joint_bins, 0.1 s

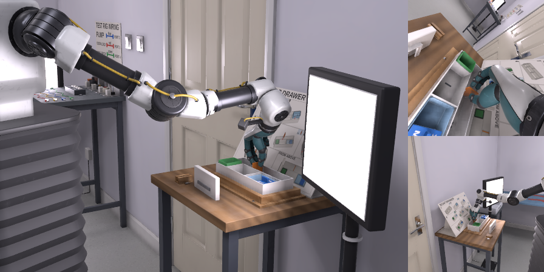R joints 45 34 47 63 -87 -93, 550 -448 75, 19 -4 -98, 37 93 4, 16, tips 15 31 124, 24 62 125, 7 63 125, -10 40 66, -21 39 59. Torso joints 442. Base. Camera -758 -1321 543, 75 62 -24, 64 -77 0

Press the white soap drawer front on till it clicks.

114 133 153 134 131 149 72 128 128 128 128 128 128 128 128 128 128 128 128 128 128 128 128 128 128 128
